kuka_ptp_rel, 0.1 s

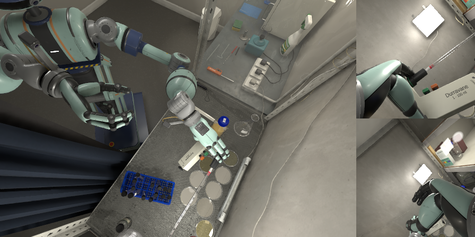R joints 124 -3 -90 70 -106 33 -45, 551 306 606, 1 97 -23, 100 -3 -8, 45, tips 15 17 124, 24 77 125, 7 77 126, -10 40 66. L joints 54 60 -29 94 23 -73 38, 654 545 330, 35 35 -87, -80 -36 -47, 96, tips 17 24 118, 22 -104 125, 5 -106 126, -11 -108 121. Torso joints 409. Camera 751 368 945, -37 13 -92, 22 97 5

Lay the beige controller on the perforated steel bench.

R: GRIP(45.2)
L: PTP_REL {A1 -2.33, A2 -0.06, A3 1.07, A4 2.35, A5 -0.32, A6 -2.89, A7 4.80}
